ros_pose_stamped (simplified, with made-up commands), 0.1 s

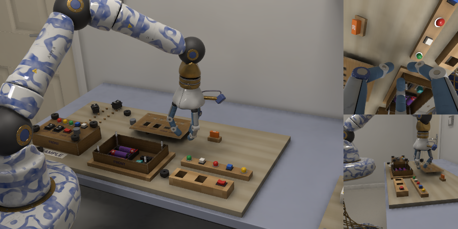R 494 -229 100, -3 10 -99, -99 12 4, 30, tips 0 -23 146, 20 11 147, -20 12 147. Base. Camera -592 -832 766, 77 46 -44, 48 -87 -7
pose: {position: {x: 0.4938, y: -0.2294, z: 0.1004}, orientation: {x: -0.660, y: 0.750, z: 0.047, w: 0.020}}
gripper: {position: 0.0300}
thumb: {thumb_x: 0.0000, thumb_y: -0.0233, thumb_z: 0.1465}
index: {index_x: 0.0197, index_y: 0.0112, index_z: 0.1467}
middle: {middle_x: -0.0198, middle_y: 0.0116, middle_z: 0.1466}
base: {forward: 0.0000, left: 0.0000, turn_left: 0.000}

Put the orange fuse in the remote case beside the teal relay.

pose: {position: {x: 0.5434, y: -0.2468, z: 0.0924}, orientation: {x: -0.682, y: 0.728, z: 0.062, w: 0.036}}
thumb: {thumb_x: 0.0000, thumb_y: -0.0234, thumb_z: 0.1465}
index: {index_x: 0.0199, index_y: 0.0112, index_z: 0.1467}
middle: {middle_x: -0.0196, middle_y: 0.0115, middle_z: 0.1470}
